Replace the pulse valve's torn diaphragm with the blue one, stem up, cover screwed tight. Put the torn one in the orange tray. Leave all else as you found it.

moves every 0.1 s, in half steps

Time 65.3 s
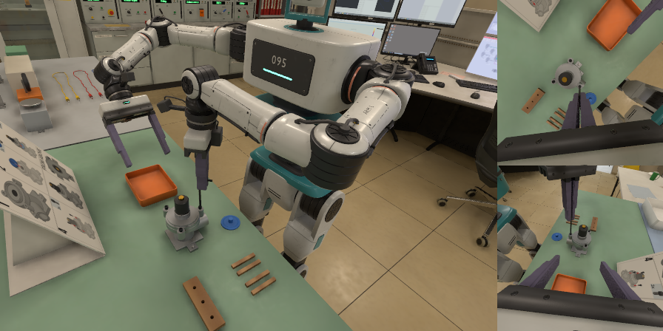C535 R440611410548571448427500432100e426548517 L480614387500600500519500598004e537554339

L497498495500618500500
L495498495500616500500
L493500495500616500500
L493500497500618500500
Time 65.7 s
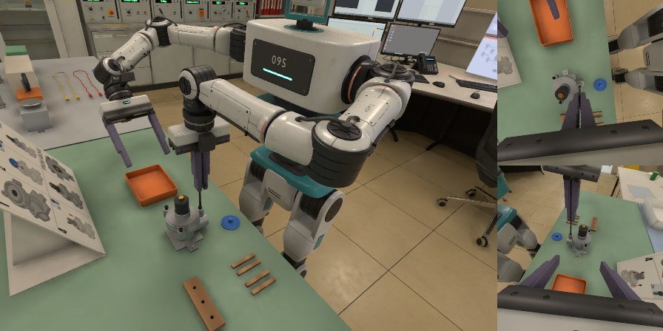C535 R440611410548571448427500432100e426548517 L479614386500600500589500546004e537553339

L494500499500618500500
L494500499500616500500
L492500502500616500500
L493500504500618500500
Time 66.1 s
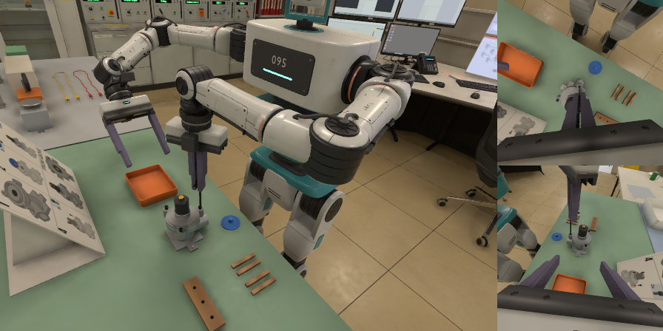C535 R440611410548571448427500432100e426548517 L477614386500600500592500460004e536552340

L493500504500618500500
L495500505500614500500
L497500507500604500500
L499500506500590502500
